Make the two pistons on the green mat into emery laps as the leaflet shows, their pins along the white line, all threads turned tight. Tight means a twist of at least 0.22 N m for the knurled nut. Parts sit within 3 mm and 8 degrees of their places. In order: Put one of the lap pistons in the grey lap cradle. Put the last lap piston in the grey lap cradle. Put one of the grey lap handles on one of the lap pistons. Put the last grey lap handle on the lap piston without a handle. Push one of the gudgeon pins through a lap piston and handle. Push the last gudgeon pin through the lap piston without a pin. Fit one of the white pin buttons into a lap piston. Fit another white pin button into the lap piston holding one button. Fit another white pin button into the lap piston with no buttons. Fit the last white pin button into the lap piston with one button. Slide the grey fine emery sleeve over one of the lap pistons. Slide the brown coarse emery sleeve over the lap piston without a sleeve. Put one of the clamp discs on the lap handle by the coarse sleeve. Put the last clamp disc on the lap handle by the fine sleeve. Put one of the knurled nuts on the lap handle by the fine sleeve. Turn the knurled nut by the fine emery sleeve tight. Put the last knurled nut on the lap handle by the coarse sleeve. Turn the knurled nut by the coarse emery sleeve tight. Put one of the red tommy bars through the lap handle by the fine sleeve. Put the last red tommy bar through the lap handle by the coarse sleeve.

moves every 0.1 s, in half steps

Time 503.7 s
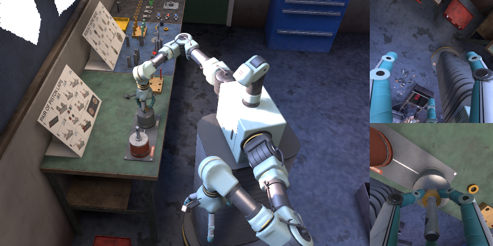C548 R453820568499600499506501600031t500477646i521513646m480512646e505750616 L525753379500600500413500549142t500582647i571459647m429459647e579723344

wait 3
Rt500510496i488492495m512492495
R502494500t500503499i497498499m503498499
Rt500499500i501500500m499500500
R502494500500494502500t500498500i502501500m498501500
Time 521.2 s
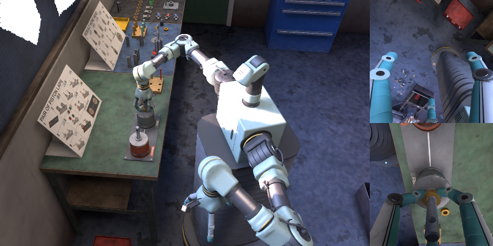C548 R453820568499600499421500561030t500477646i522509646m482515645e505751616 L525753379500600500413500549142t500582647i571459647m429459647e579724344

R502496500500514500500t501522489i465495481m519471483
R504496499500526500500
R504496499500534500500
R504496499500536500500t501522489i464496480m518470482e496494499
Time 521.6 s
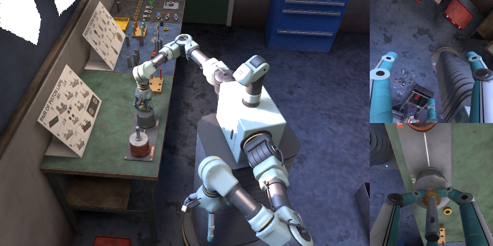C548 R453820568499600499427500568030t500477646i522509646m482515645e505751616 L525753379500600500413500549142t500582647i571459647m429459647e579724344

R502496500500534500500
R502496500500530500500t501522489i463498480m518469482
R504498501500522500500t501522489i465500481m518467482
hold
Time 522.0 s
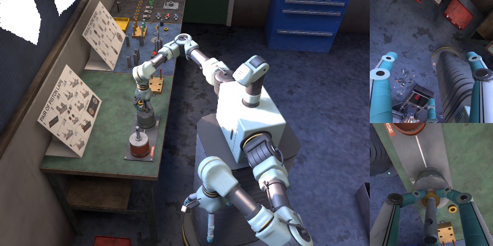C548 R452820568498600499437500578030t500477646i520507645m480516646e505750616 L525753379500600500413500549142t500582647i571459647m429459647e579724344

Rt501522489i466502482m519466481
hold
Rt501522489i466503483
hold
Rt501512495i482498492m514483491
Rt500499500i500499500m501500500
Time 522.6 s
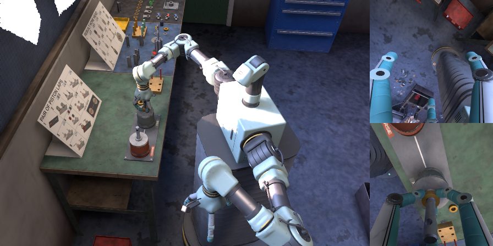C548 R452819568498600499439500579030t500477646i519507645m480516646e505750616 L525753379500600500413500549142t500582647i571459647m429459647e579724344

Rt500499500i501501500m499500500
Rt500497500i501502500m496500500
Rt500497500i501503500m495500500
Rt500493500i505507500m492501500
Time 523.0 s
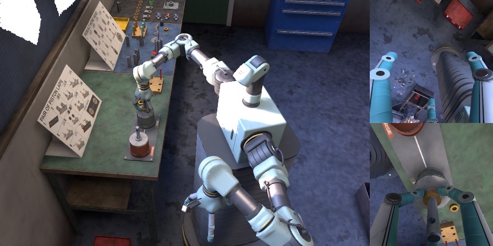C548 R453819568498600499440500580037t500475646i524508646m479518646e505750616 L526753379500600500413500549142t500582647i571459647m429459647e579724344

Rt500494500i505508500m494500500
Rt500495500i505509500m496499500
Ri502504500m498498500
R502496500
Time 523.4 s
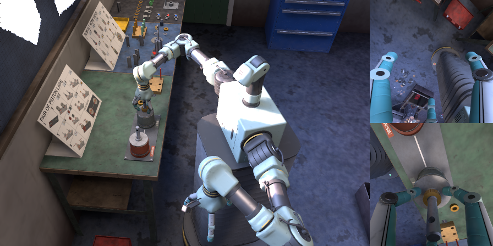C548 R453820568498600499441500580050t500468646i529516646m472518646e505750616 L526753379500600500413500549142t500582647i571459647m429459647e579724344

hold
hold
R502484500t500498500i501500500m499500500
R502468500
R502444500
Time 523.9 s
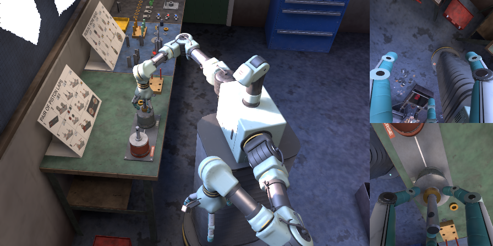C548 R453817568498600499441500580052t500465646i530517646m471517646e505750616 L525753379500600500413500549142t500582647i571459647m429459647e579724344

R502426500
R502414500
R502408500500498500500
R500404510500486500500
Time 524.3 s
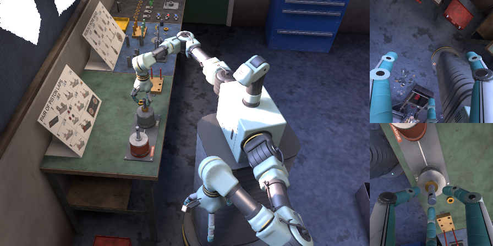C548 R453805568498600499440500580053t500465646i530517646m471517646e506747617 L526753379500600500413500549142t500582647i571459647m429459647e579724344

R495406523500466500500
R487444552502436500500
R480488576502408500500e516518510 Le498500500
R481526584502386500500e521526508
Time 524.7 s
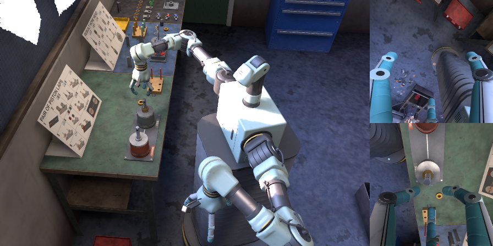C548 R450795577498600499415499552053t500465646i530517646m471517646e508746618 L526753379500600500413500549142t500582647i571459647m429459647e579724344

R482540576502376500500
R485542564504370501500
R487540554504370503500
R488536549504368503500
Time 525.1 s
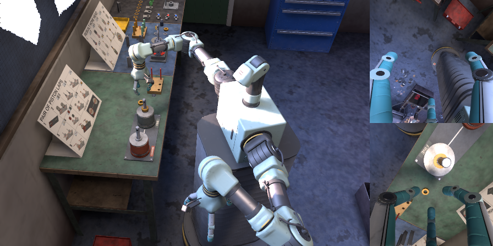C548 R448803587499600499402499482053t500465646i530517646m471517646e511749619 L525753380500600500413500549142t500582647i571459647m429459647e579724344

R491536545502368500500
R491534543502368500500
R491536541502368500500
R491536541502368502500
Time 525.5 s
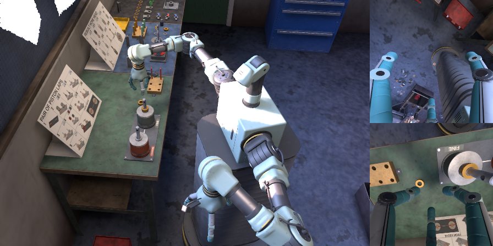C548 R446809594500600499440499420053t500465646i530517646m471517646e512750620 L525753379500600500413500549142t500582647i571459647m429459647e579724344

R490538539502368502500
R492542537502368502500
R490548537502368500500
R492558537502368500500
